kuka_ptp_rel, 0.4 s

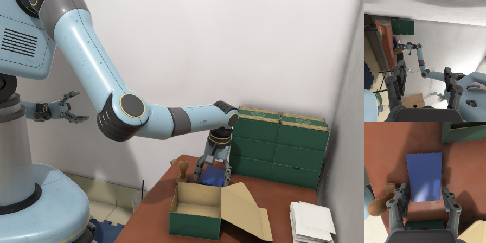R joints 18 44 85 52 -82 -32, 445 -482 21, 5 12 -99, 46 -88 -9, 76. L joints -13 3 99 116 -78 -28, 301 61 147, 33 -90 29, -10 27 96, 84. Torso joints 102. Camera -276 -1034 547, 67 65 -35, 71 -70 6

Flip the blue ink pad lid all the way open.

R: PTP_REL {A1 -4.68, A2 0.38, A3 3.51, A4 -2.43, A5 7.47, A6 1.92}
